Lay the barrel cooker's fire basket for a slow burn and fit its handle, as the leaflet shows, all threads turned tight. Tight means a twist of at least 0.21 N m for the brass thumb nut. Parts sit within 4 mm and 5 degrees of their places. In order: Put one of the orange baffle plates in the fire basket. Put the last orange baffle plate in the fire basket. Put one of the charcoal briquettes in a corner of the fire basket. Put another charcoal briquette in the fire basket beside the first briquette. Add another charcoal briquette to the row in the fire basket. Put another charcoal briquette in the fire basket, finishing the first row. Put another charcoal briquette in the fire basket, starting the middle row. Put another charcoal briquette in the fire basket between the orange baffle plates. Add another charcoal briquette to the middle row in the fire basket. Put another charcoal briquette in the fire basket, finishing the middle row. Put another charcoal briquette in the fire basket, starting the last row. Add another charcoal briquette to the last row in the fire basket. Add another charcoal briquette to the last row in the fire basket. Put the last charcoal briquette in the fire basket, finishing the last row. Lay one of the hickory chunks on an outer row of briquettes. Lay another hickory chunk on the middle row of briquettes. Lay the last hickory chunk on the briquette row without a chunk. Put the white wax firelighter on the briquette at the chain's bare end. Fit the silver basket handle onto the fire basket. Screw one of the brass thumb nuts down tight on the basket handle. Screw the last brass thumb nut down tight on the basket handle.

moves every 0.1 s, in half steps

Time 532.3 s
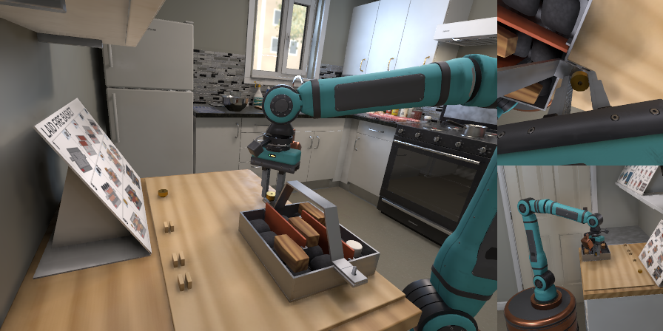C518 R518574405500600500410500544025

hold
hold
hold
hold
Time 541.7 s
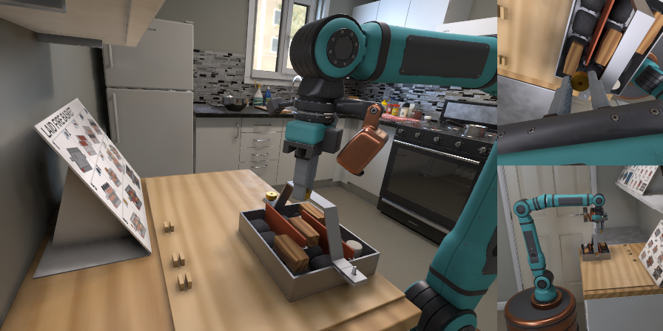C518 R527550357499600500547500588025

R596500426500394500500
R594510427500394500500
R588544433500404500500
R574580442500418498500
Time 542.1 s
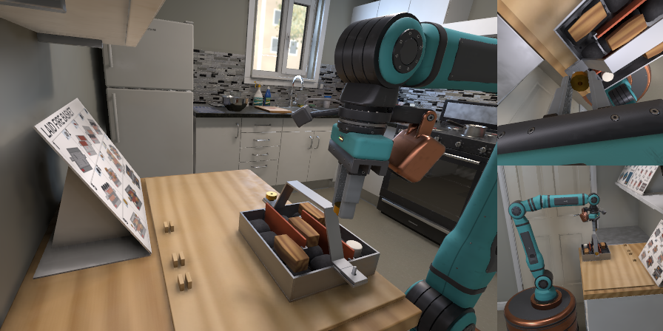C518 R541551346499600500495500600025

R550604461500444498500
R528606478
R515578491
hold
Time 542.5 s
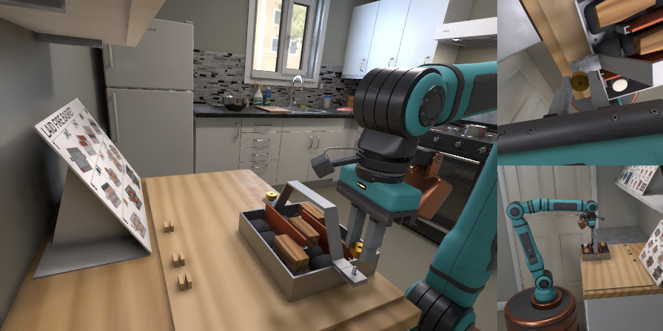C518 R547565341500600501471499596025

hold
hold
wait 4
R499498502
hold
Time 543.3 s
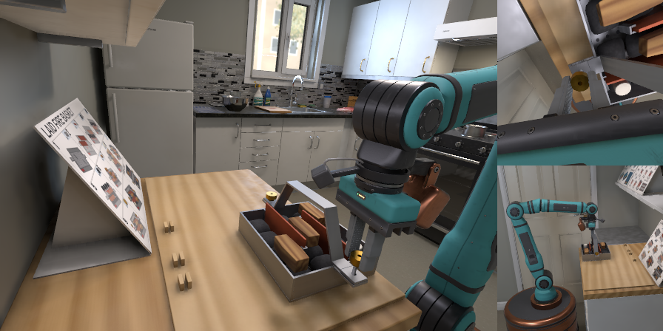C518 R547569341500600500471500596025

hold
R501498502
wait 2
R501502502
R501506502
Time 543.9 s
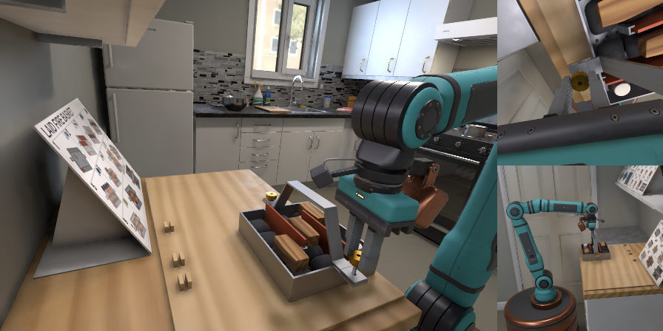C518 R547569342500600500471500596025

R499510502
R499512502
R501514502
R501516502
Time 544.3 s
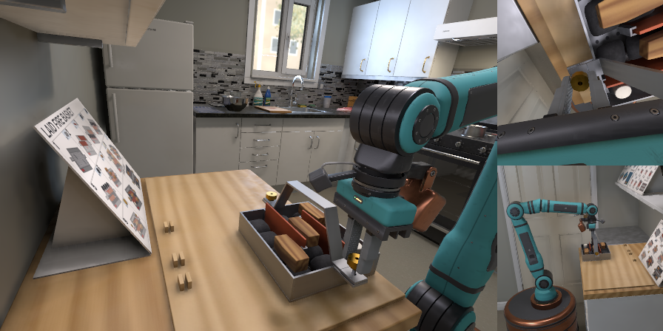C518 R547571342500600500471500596025

R501514502
R501510502
R501506502
hold
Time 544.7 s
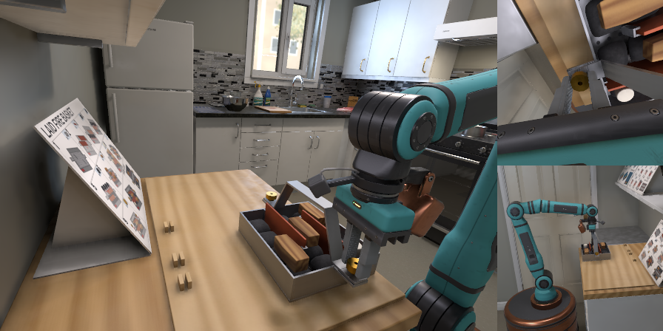C518 R547573342500600500471500596025

hold
R501502502500546500500
R502502501500592500500
R502502501500632500500
R502502502500650500500
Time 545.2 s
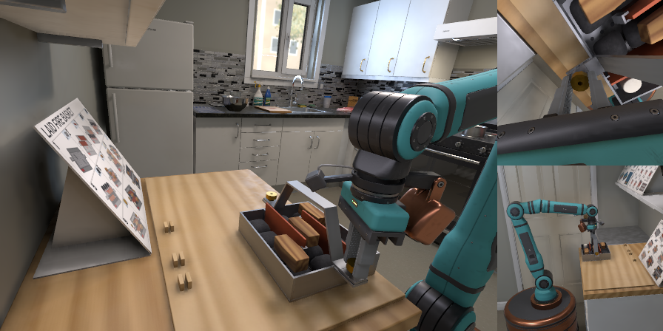C518 R547573342500600500495500600025

R502502502500658500500
R500502502500660500500
R501502502500662500500
R501502502500662500500
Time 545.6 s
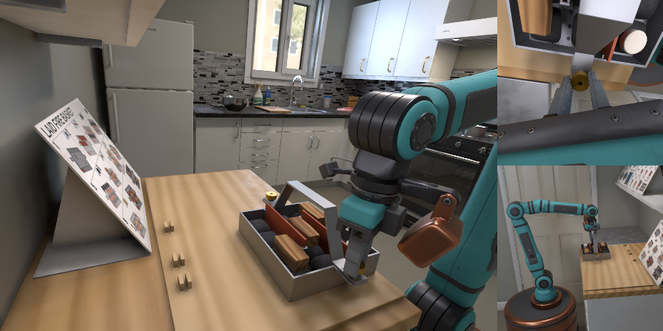C518 R547573342500600500568500573025

R502502501500662500500
R502502501500662500500
R502502501500660500500
R502502500500660500500
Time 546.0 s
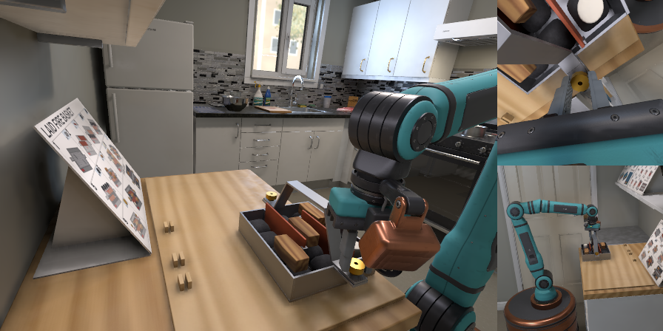C518 R547573342500600500599500489025

R502502500500660500500
R502502499500662500500
R500502500500662500500
R500502500500662500500
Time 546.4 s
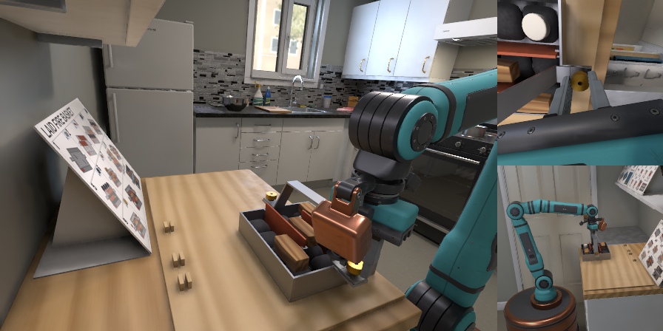C518 R547573342500600500559500419025

R500502500500662500500
R500502500500662500500
R500502500500650500500
R500502500500610500500
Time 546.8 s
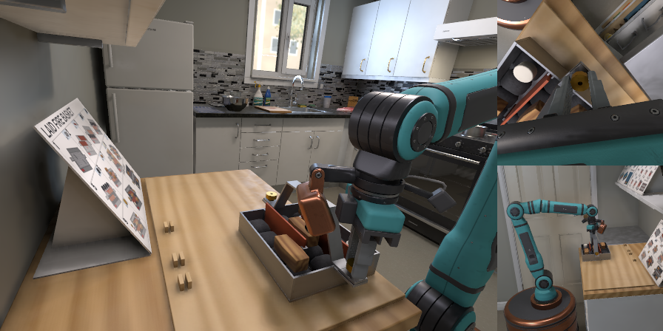C518 R547573342500600500481500402025

R500502500500556500510
R501502502500480500509
R501498502500416500500
R503496501501372502500
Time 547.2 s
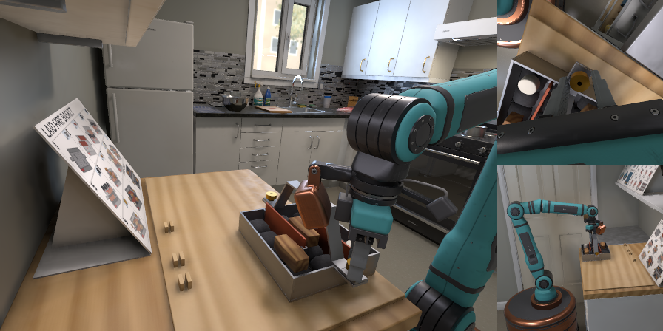C518 R547574342500600500464500407034

R502496501501350502500
R502496500500344500500
R502498500500340500500
R502498501500340500500
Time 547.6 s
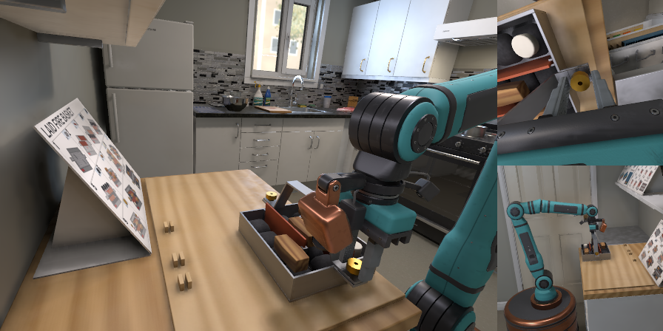C518 R547573342500600501547501412034

R502498501500340500500
R502498501500340500500
R501498502500340500500
R501498502499340498500
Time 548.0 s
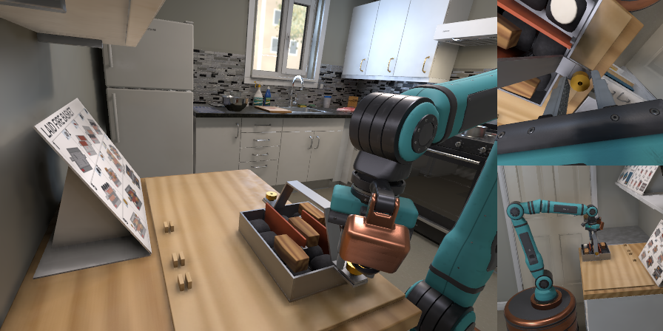C518 R547573342499600500597501475034

R502498501500340498500
R502498500500340500500
R502498500500340500500
R502498501500340500500
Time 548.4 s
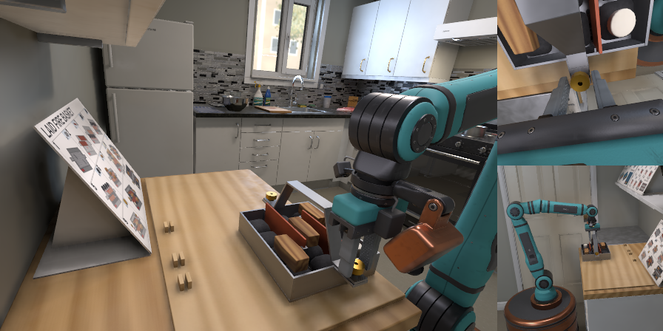C518 R547573342500600500584500555034

R502498501500340500500
R501498501500340500500
R501498502500340500500
R502498499502354499500
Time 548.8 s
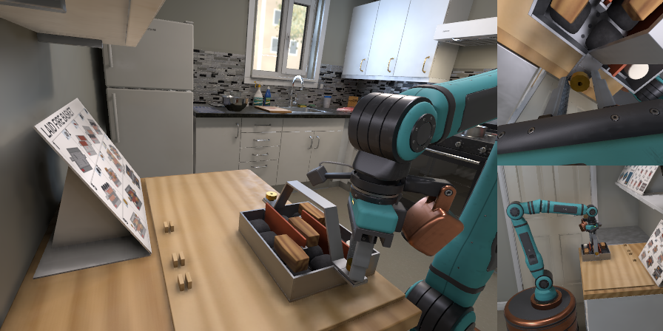C518 R547573342500600499516501599034

R502498500502396500500
R502498500502454500478
R502498500500530500500
R502498501500592500500
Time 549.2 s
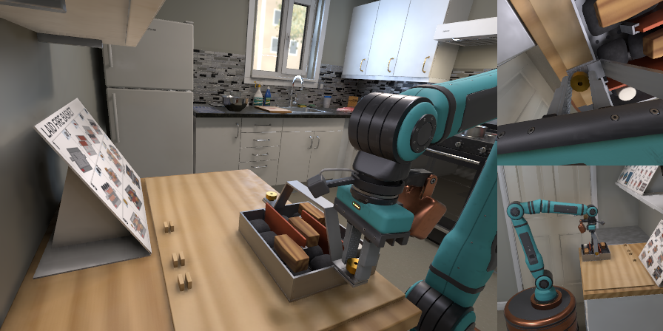C518 R547573342500600500478500597026

R502498500500632500500
R502498500500650500500
R502498502500656500500
R501498502500658500500
